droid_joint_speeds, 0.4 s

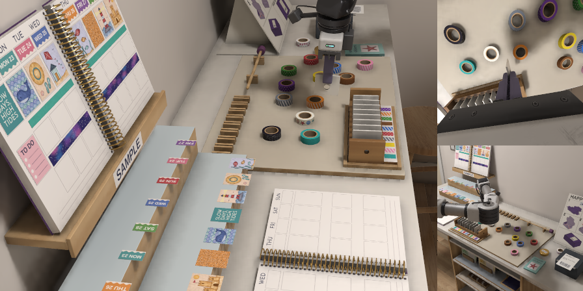R joints 58 89 -92 122 -98 91 -124, 665 2 110, 8 -8 -99, 13 -99 9, 2. Torso joints 650. Camera 442 1105 647, 35 -77 -53, -93 -37 -8

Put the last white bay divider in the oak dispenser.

[0.32, 0.02, -0.09, 0.58, -0.06, -0.01, 0.27, 1.00, -0.003]
